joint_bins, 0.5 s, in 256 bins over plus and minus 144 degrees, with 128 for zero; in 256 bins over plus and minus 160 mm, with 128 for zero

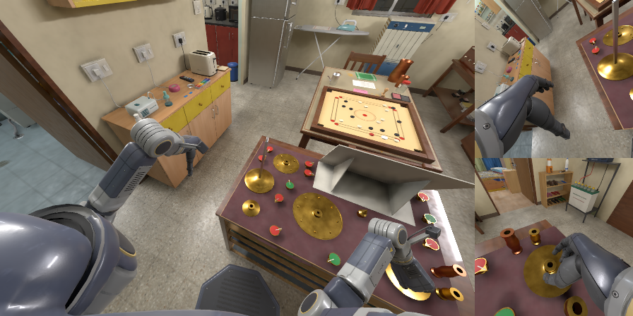R joints -3 7 41 90 -52 -86 129, 282 -545 873, 23 -51 -83, -91 -40 -1, 29, tips 15 16 125, 15 77 125, 6 43 75, -10 40 66, -21 40 59. L joints 64 52 -66 123 41 -97 32, 442 242 1081, 0 0 -100, -100 0 0, 96, tips 15 12 123, 21 -106 124, 4 -106 125, -13 -107 122, -28 -104 102. Torso joints 672. Base. Head 12 49. Camera 109 17 1530, 64 14 -76, 21 -98 0

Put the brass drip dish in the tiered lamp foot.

129 128 128 125 128 131 130 78 128 128 128 128 128 128 128 128 128 128 128 128 128 128 128 128 128 128 128 128 128 128 255 128 128 128 128 128 128 128 128 128 128 128 128 128 128 128 128 128 128 128 128 128
